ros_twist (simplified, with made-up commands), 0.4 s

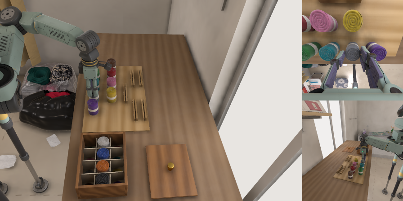R 522 166 84, 0 0 -100, 0 -100 0, 43. Base. Camera 627 -675 887, 13 68 -72, 99 -10 8

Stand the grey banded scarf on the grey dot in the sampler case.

twist: {linear: {x: 0.000, y: 0.000, z: 0.035}, angular: {x: 0.00, y: 0.00, z: 0.00}}
gripper: {position: 0.037}
cmd_vel: {linear: {x: 0.000, y: 0.000}, angular: {z: 0.000}}
